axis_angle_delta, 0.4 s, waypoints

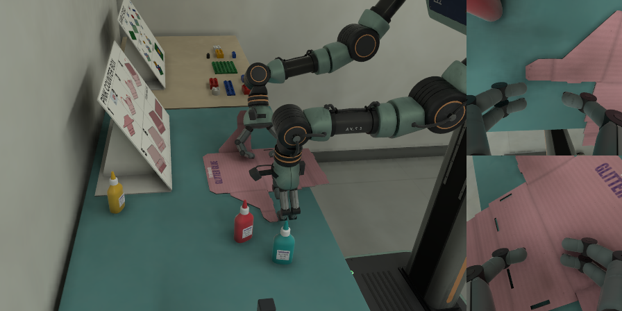R 567 -38 867, 2 58 -81, 92 -34 -22, 43, tips 0 -31 129, 12 30 131, -12 28 130. L 571 191 875, -3 -10 -99, 1 -99 10, 44, tips 0 31 130, 12 -29 130, -12 -30 130. Base. Camera 841 962 1525, -16 -83 -53, -99 17 3

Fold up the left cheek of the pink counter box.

right position: -0.5 -0.3 -1.0; rotation: 0.09 0.94 -0.34 2.0; gripper: 4.7; thumb: 0.0 0.0 0.1; index: 0.0 0.0 0.0; middle: 0.0 1.1 0.5
left position: 1.1 0.9 -2.6; rotation: 0.99 0.14 0.00 2.7; gripper: 4.5; thumb: 0.0 0.0 0.0; index: 0.0 0.0 0.0; middle: 0.0 0.0 0.0
base: 0.0 0.0 0.0
